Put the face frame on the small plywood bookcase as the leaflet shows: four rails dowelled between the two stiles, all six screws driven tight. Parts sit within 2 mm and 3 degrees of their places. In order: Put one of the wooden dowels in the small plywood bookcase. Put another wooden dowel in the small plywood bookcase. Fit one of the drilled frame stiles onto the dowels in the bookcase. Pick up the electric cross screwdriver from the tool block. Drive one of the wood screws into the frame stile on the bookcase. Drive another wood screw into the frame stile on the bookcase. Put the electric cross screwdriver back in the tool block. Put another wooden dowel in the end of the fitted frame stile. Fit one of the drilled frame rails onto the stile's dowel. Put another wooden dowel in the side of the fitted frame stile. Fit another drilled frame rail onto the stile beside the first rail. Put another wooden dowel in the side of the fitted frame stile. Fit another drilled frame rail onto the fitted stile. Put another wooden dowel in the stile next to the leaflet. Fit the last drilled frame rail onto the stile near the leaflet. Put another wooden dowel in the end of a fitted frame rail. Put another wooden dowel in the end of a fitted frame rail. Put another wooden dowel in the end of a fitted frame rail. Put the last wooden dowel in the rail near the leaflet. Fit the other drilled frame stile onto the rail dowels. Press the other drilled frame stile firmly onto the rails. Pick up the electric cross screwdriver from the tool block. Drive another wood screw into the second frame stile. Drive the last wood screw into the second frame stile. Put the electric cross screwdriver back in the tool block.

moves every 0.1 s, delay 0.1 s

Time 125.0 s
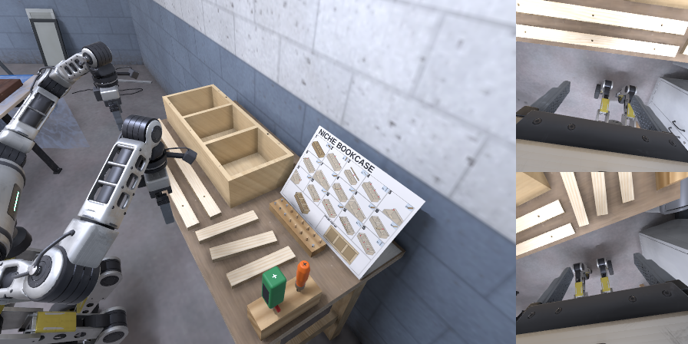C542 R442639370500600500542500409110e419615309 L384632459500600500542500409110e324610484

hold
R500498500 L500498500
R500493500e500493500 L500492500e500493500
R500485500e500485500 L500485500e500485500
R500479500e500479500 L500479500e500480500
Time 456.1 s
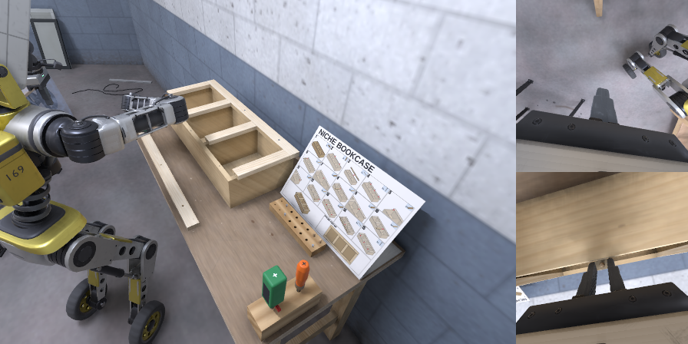C542 R415667528574550546447500585020e430622460 L290645510500600499526499403000e226610484

R490483493501500501500
R490477490502502503500
R499479489507505508500
R510485490512508513500
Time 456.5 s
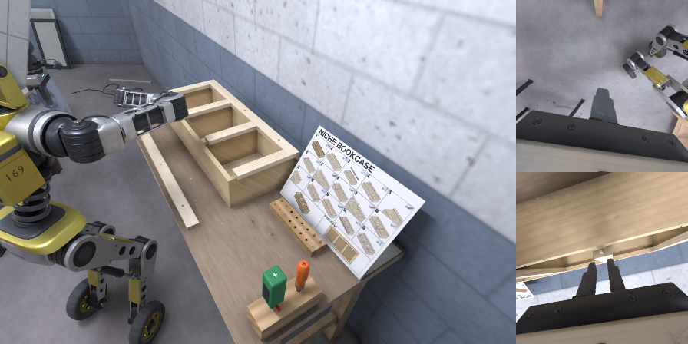C542 R411659524572551546449496586020e430620460 L290645510500600499526499403000e226610484

R520492489516511517500
R525498489518514520500
R527501489518515522500
R527502490518515522500
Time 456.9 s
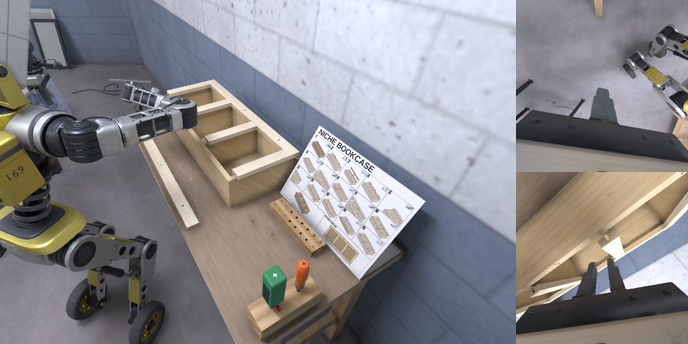C542 R420656520566559547471463588020e440621452 L290645510500600499526499403000e226610484

R527502490518516521500e522507470
R527501489517517521500
R527501489516518522500
R527501489515518523500
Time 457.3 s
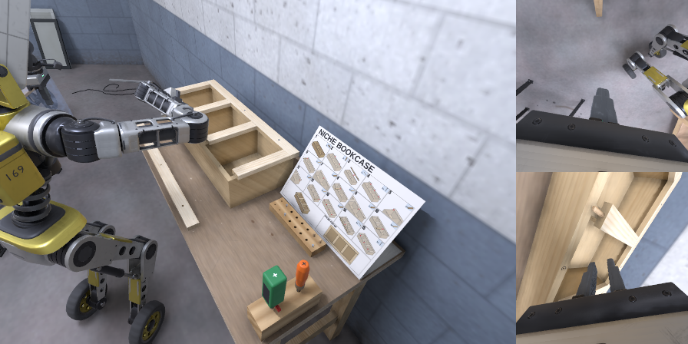C542 R432657515557567549509437577020e450625439 L290645510500600499526499403000e226610484

R527501489514518522500
R527501489513519522500
R527501490513520522500
R527500490512520522500
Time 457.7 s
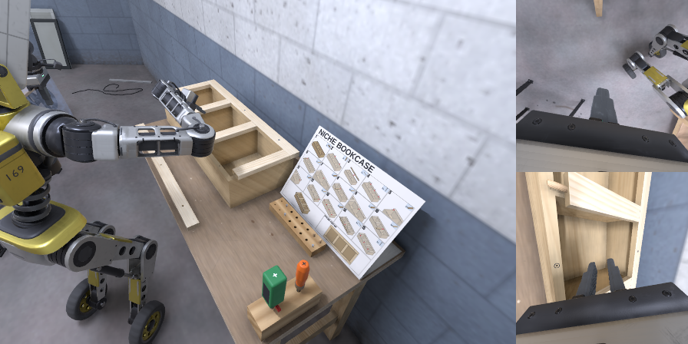C542 R444657510546574549551433554020e457627425 L290645510500600499526499403000e226610484

R527500489511520522500
R526501489510521522500
R526501489509522522500
R527500489509522522500e505493478
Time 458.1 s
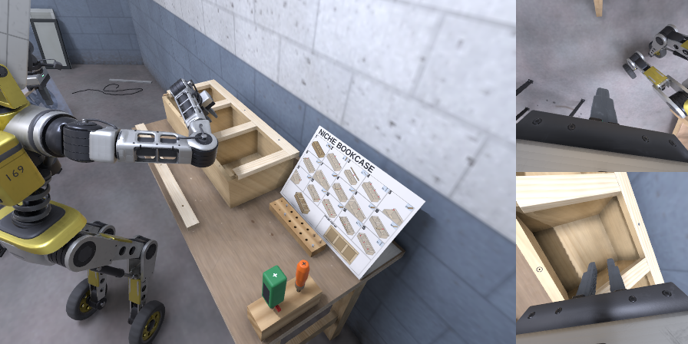C542 R455657506535580548584450522020e460627414 L290645510500600499526499403000e226610484

R527500489508522522500
R527500489507522521500
R525500489505522521500
R523500490504520519500
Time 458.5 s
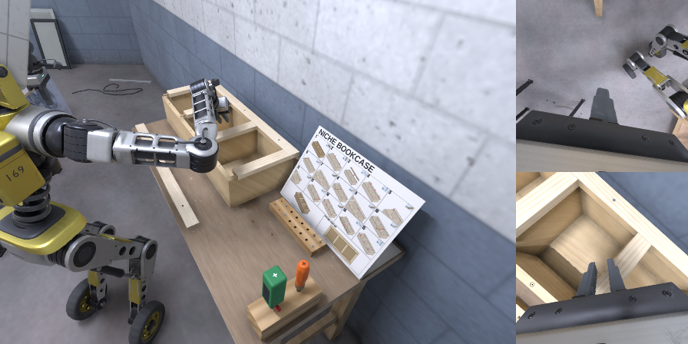C542 R467657501524585547597480486020e462625405 L290645510500600499526499403000e226610484

R518500492503515514500
R512501495502510509500
R506500498501505505500
hold
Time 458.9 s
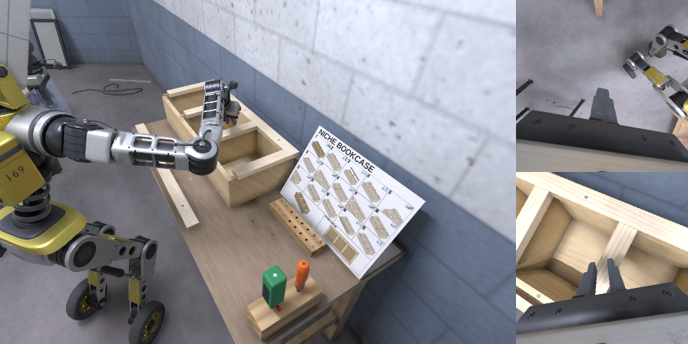C542 R474657498517587547594500466020e462624402 L290645510500600499526499403000e226610484

hold
R499500500500500499500
hold
hold
